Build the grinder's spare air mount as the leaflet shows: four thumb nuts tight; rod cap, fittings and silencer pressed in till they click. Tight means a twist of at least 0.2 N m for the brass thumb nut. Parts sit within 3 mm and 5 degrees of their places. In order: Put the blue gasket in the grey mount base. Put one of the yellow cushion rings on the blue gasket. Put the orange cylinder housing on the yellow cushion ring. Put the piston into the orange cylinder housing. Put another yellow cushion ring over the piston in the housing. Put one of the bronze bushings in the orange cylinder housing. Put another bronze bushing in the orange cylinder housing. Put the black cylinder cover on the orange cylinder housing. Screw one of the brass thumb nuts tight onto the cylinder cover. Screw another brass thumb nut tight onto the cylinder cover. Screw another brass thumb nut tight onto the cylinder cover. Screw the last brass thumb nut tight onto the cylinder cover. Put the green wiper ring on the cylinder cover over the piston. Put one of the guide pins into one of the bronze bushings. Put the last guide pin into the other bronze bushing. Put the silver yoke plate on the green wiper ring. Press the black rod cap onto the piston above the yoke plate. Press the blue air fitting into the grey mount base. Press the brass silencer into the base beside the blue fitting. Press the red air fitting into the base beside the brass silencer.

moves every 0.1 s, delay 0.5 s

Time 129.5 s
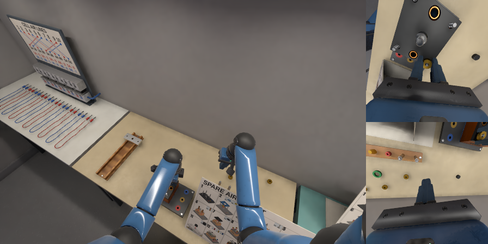C548 R547690349481598508403479515000e554655268 L490712340500600500526500597022e458651267

L501500499500550500514
L500500499500537500512
L500500499500522500500
L500500499500510500500
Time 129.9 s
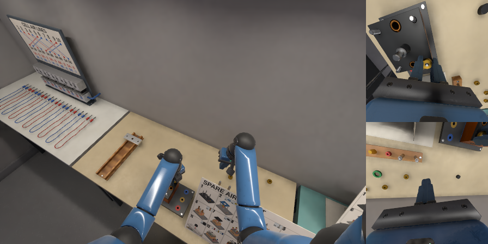C548 R547690349480598508403479515000e554655268 L490712341500600501587500550022e458651267

hold
hold
hold
hold
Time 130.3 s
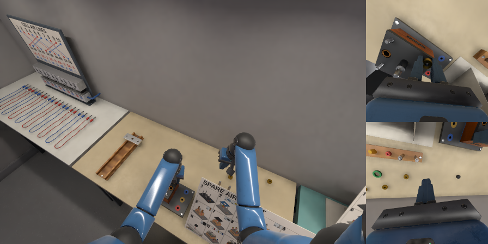C548 R547690349480598508403479515000e554655268 L490712340500600501599500488031e458651267

L500499500500492500500
L500499500500481500500
L500500500500467500500
L500500500500455500500
L500500500500450500500
L500500500500449500500
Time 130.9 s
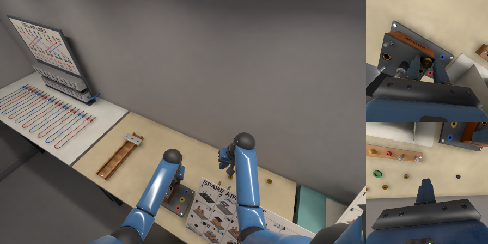C548 R547690349480598508403479515000e554655268 L490712340500600501599500483034e458651267

L500500500500449500500
L500499499500448500500
L500499499500448500500
L500500500500449500500
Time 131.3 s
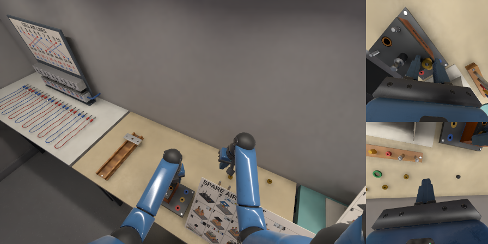C548 R547690349480598508403479515000e554655268 L490712340500600501595500530034e458651267

L500500500500449500500
L500500500500449500500
L500500500500449500500
L500500500500449500500
